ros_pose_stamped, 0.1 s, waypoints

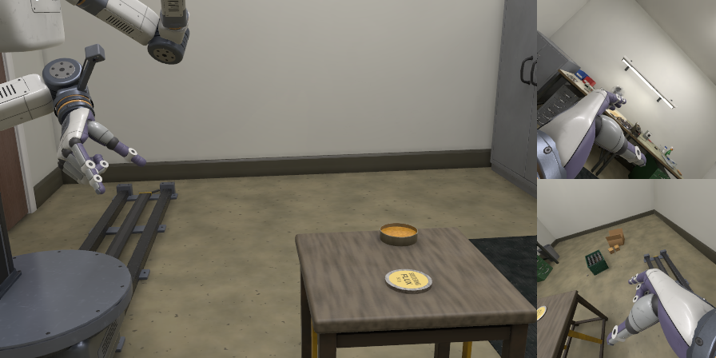R 309 -296 613, 72 -21 -66, -36 -93 -10, 72, tips 15 -12 123, 16 105 124, 6 44 74, -10 40 67, -22 39 60. L 555 31 1038, 63 -77 8, -72 -62 -33, 96, tips 15 12 123, 21 -106 124, 4 -106 125, -13 -107 122, -28 -104 102. Camera 525 -1152 857, 2 96 -29, 100 -3 -3
right_pose: {position: {x: 0.3095, y: -0.2963, z: 0.6129}, orientation: {x: 0.891, y: -0.188, z: 0.412, w: 0.034}}
right_gripper: {position: 0.0718}
right_thumb: {thumb_x: 0.0151, thumb_y: -0.0123, thumb_z: 0.1230}
right_index: {index_x: 0.0156, index_y: 0.1054, index_z: 0.1238}
right_middle: {middle_x: 0.0059, middle_y: 0.0436, middle_z: 0.0743}
right_ring: {ring_x: -0.0102, ring_y: 0.0404, ring_z: 0.0667}
right_little: {little_x: -0.0216, little_y: 0.0391, little_z: 0.0598}
left_pose: {position: {x: 0.5555, y: 0.0307, z: 1.0382}, orientation: {x: 0.554, y: -0.389, z: 0.708, w: 0.202}}
left_gripper: {position: 0.0960}
left_thumb: {thumb_x: 0.0150, thumb_y: 0.0120, thumb_z: 0.1231}
left_index: {index_x: 0.0211, index_y: -0.1056, index_z: 0.1242}
left_middle: {middle_x: 0.0040, middle_y: -0.1062, middle_z: 0.1253}
left_ring: {ring_x: -0.0126, ring_y: -0.1069, ring_z: 0.1215}
left_little: {little_x: -0.0281, little_y: -0.1044, little_z: 0.1022}

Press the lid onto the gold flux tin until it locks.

right_pose: {position: {x: 0.3095, y: -0.2963, z: 0.5729}, orientation: {x: 0.891, y: -0.189, z: 0.412, w: 0.033}}
right_gripper: {position: 0.0708}
right_thumb: {thumb_x: 0.0149, thumb_y: -0.0120, thumb_z: 0.1231}
right_index: {index_x: 0.0157, index_y: 0.1056, index_z: 0.1242}
right_middle: {middle_x: 0.0059, middle_y: 0.0436, middle_z: 0.0742}
right_ring: {ring_x: -0.0102, ring_y: 0.0404, ring_z: 0.0664}
right_little: {little_x: -0.0208, little_y: 0.0387, little_z: 0.0595}
left_pose: {position: {x: 0.5555, y: 0.0307, z: 0.9982}, orientation: {x: 0.554, y: -0.389, z: 0.708, w: 0.202}}
